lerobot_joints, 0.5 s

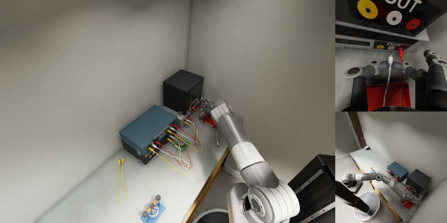R joints 67 79 -38 60 99 46 -46, 228 -861 50, 40 -61 -69, -56 -75 34, 4, tips 0 -16 159, 30 94 177, 0 11 161, -30 94 177. Torso joints 822. Base. Camera 378 272 1017, 11 -74 -67, -99 -14 -1
{"j1.pos": 66.5, "j2.pos": 79.4, "j3.pos": -37.9, "j4.pos": 60.2, "j5.pos": 98.7, "j6.pos": 45.5, "j7.pos": -46.1, "grip.pos": 3, "thumb_x.pos": 0.0, "thumb_y.pos": -16.0, "thumb_z.pos": 158.9, "index_x.pos": 30.3, "index_y.pos": 94.2, "index_z.pos": 176.8, "middle_x.pos": 0.0, "middle_y.pos": 11.1, "middle_z.pos": 160.9, "ring_x.pos": -30.3, "ring_y.pos": 94.4, "ring_z.pos": 176.6, "t1.pos": 821.9, "forward.pos": 0.0, "left.pos": 0.0, "turn_left.pos": 0.0}

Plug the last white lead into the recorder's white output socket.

{"j1.pos": 66.6, "j2.pos": 80.2, "j3.pos": -37.7, "j4.pos": 59.1, "j5.pos": 99.2, "j6.pos": 44.7, "j7.pos": -45.8, "grip.pos": 0, "thumb_x.pos": 0.0, "thumb_y.pos": -2.0, "thumb_z.pos": 149.3, "index_x.pos": 30.3, "index_y.pos": 88.2, "index_z.pos": 178.8, "middle_x.pos": 0.0, "middle_y.pos": -10.4, "middle_z.pos": 146.4, "ring_x.pos": -30.3, "ring_y.pos": 87.9, "ring_z.pos": 178.7, "t1.pos": 821.9, "forward.pos": 0.1, "left.pos": 0.0, "turn_left.pos": 0.0}
